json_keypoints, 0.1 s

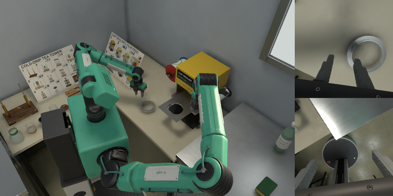R 481 -140 1274, 0 0 -100, 0 -100 0, 110. L 408 497 852, 7 5 -100, 65 -76 1, 40. Base. Camera 12 -756 2152, 24 66 -71, 94 -35 0
{"right": {"points": [481.1, -139.8, 1394.5, 480.9, -74.9, 1274.4, 480.8, -204.9, 1274.5]}, "left": {"points": [399.8, 491.2, 971.8, 427.5, 474.4, 852.5, 388.5, 520.1, 852.1]}, "base": [0.0, 0.0, 0.000]}

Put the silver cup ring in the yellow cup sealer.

{"right": {"points": [481.2, -140.1, 1394.4, 481.0, -75.0, 1274.5, 480.9, -205.0, 1274.4]}, "left": {"points": [398.1, 498.9, 965.0, 417.0, 476.0, 844.9, 376.8, 520.6, 845.1]}}
